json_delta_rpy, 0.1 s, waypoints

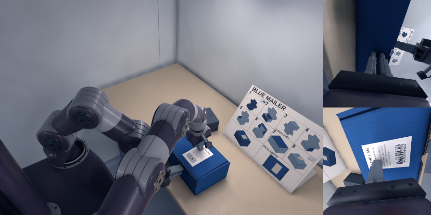R 560 83 127, 17 0 -98, -98 2 -17, 0. L 431 62 81, 95 0 -31, 31 -1 95, 12. Base. Camera 77 -409 951, 38 65 -66, 85 -53 -3

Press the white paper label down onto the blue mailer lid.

{"right": {"position": {"x": -19.0, "y": -0.5, "z": -6.3}, "rotation": {"roll": -0.2, "pitch": 1.1, "yaw": -0.1}}, "left": {"position": {"x": 1.3, "y": 0.1, "z": -0.3}, "rotation": {"roll": -0.3, "pitch": 0.0, "yaw": 0.0}}, "base": {"forward": -0.2, "left": 0.0, "turn_left": 0.0}}
